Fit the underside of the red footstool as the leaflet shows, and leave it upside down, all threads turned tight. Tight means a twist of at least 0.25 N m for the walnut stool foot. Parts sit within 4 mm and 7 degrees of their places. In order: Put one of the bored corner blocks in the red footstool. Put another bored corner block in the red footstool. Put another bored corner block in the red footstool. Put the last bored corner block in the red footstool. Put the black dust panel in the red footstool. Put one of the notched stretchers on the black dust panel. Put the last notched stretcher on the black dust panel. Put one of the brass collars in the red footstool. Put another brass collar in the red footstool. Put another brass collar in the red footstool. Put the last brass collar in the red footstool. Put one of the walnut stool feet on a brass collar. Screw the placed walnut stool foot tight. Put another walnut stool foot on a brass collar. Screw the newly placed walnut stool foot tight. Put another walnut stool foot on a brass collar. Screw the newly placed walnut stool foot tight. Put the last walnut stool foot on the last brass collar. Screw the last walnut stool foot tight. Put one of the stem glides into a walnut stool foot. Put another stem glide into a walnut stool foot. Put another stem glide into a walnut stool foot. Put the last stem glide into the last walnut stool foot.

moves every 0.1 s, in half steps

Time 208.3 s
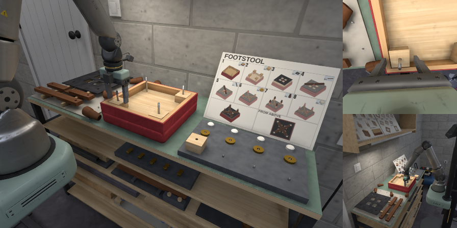C530 R442588432500600500587500451076e417457384

R500482500
R501448498
R512422492
R530414483
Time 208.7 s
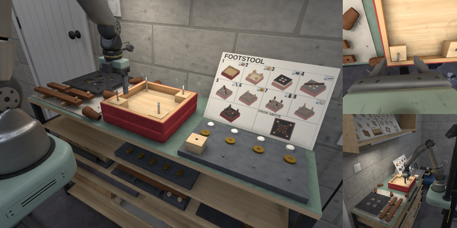C530 R443578431500600500587500451076e414453376

R552430469
R572460454
R585486449
R589502446
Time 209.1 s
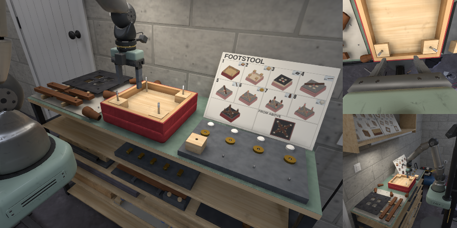C530 R460567420500600500587500451076e415450367

R590508445
R590512445
R590512445
R590510445e535512514
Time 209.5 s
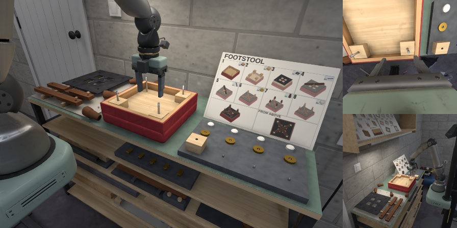C530 R480570408500600500587500451076e423452368

R590510445
R589510446
R590510445
R590510445
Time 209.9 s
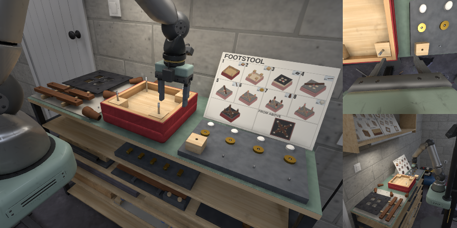C530 R500572395500600500587500451076e433456370

R590510445
R590510445
R589510446
R589510446
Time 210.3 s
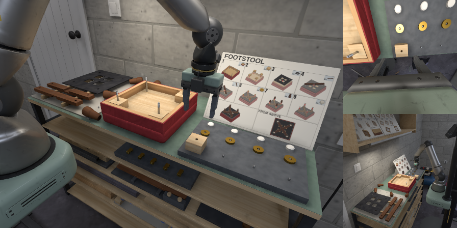C530 R520574383500600500587500451076e447462370

R590510445
R590512445
R581526449
R569548457
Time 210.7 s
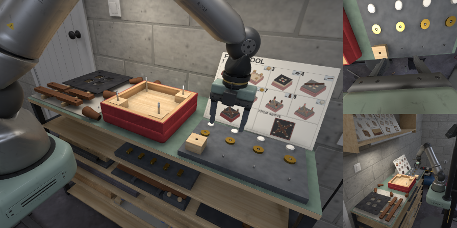C530 R539579371499600500587500451076e461471367

R548558472
R524556487
R506538496
R500516500
